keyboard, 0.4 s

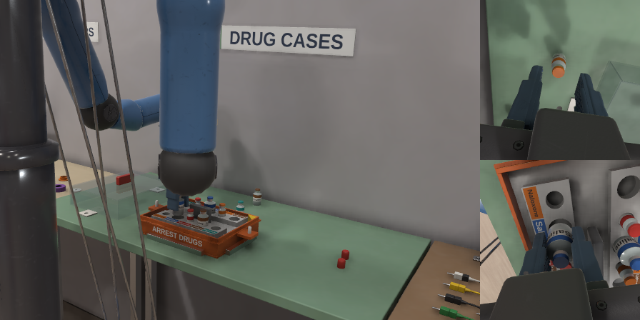R -129 368 1059, 0 100 0, 52 0 85, 27. L -140 379 1397, 0 100 0, -52 0 -85, 38. Base. Camera 449, 1 23 97, 100 -5 0

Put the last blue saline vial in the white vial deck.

R> f15 x6 L> f33 w2
